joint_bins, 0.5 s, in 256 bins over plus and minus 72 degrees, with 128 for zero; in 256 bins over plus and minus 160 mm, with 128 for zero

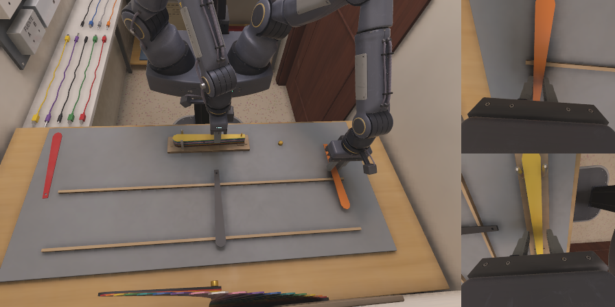R joints -54 49 -28 108 6 38 117, 383 8 893, 0 0 -100, -100 -1 0, 35. L joints 13 42 -11 87 -16 45 -11, 498 380 856, 0 0 -100, 0 -100 0, 19. Torso joints 530. Base. Camera 857 -36 1552, -52 10 -85, 8 99 7

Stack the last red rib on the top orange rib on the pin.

128 118 121 131 127 134 130 82 119 115 131 135 124 137 124 31 128 128 128 128
